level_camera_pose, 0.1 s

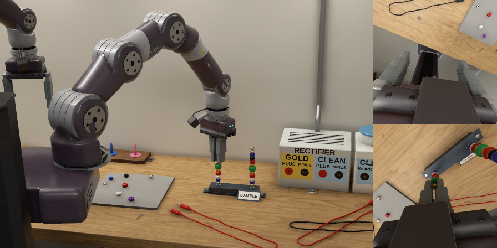R 70 712 1656, 0 100 0, 74 0 -67, 11. L -435 507 1587, 0 100 0, 100 0 -1, 94. Base. Camera 823, -1 34 94, 100 3 0
R517678664500600500574500433011 L391627647500600500600500499094 B500500500

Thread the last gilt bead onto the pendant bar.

R517679664500600500574500433009
